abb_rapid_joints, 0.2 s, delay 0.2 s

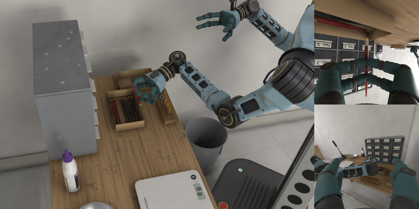R joints -1 26 0 130 95 -61 49, 418 -72 291, 32 95 -7, 94 -32 -10, 112, tips 19 -66 131, 19 66 131, -19 66 131, -19 -66 131. L joints 24 -10 -21 73 -70 -96 -4, 555 254 108, 32 89 -34, -95 32 -4, 0, tips 19 7 108, 19 -7 108, -19 -7 108, -19 6 108. Torso joints 633. Camera 74 1037 957, 32 -65 -69, -87 -49 6
T_ROB_R: MoveAbsJ [-1.2,26.5,0.0,130.5,94.6,-61.3,48.6], vmax, fine, tool0;
T_ROB_R: g_MoveTo 111.7;
T_ROB_R: Set_thumb [18.6,-65.8,131.2];
T_ROB_R: Set_index [18.6,65.7,131.2];
T_ROB_R: Set_middle [-18.6,65.7,131.2];
T_ROB_R: Set_ring [-18.6,-65.7,131.2];
T_ROB_L: MoveAbsJ [24.3,-9.5,-21.5,72.5,-70.2,-96.4,-3.9], vmax, fine, tool0;
T_ROB_L: g_MoveTo 0.0;
T_ROB_L: Set_thumb [18.6,6.9,107.9];
T_ROB_L: Set_index [18.6,-7.3,108.0];
T_ROB_L: Set_middle [-18.6,-6.9,107.7];
T_ROB_L: Set_ring [-18.6,6.3,107.8];
Set_torso [633.2];

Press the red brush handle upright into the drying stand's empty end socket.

T_ROB_R: MoveAbsJ [-1.1,26.5,0.0,130.5,94.6,-61.3,48.7], vmax, fine, tool0;
T_ROB_L: MoveAbsJ [22.0,-7.9,-43.6,68.9,-76.5,-96.6,1.7], vmax, fine, tool0;
T_ROB_L: Set_thumb [18.5,-2.2,100.9];
T_ROB_L: Set_index [18.6,6.7,96.0];
T_ROB_L: Set_middle [-18.6,6.2,96.7];
T_ROB_L: Set_ring [-18.6,-6.7,96.8];
